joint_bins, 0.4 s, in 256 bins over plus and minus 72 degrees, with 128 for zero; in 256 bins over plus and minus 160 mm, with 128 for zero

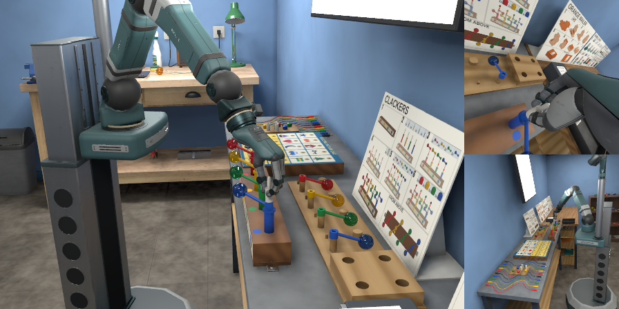R joints 40 31 98 11 1, 551 -391 155, 4 -2 -100, 76 -65 4, 7, tips 15 34 124, 24 56 125, 7 56 125. Torso joints 618. Base. Camera 657 -1297 541, -19 93 -32, 98 19 -2

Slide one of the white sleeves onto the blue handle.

127 122 126 137 127 58 128 114 129 129 139 129 128 139 129 128 128 128 128
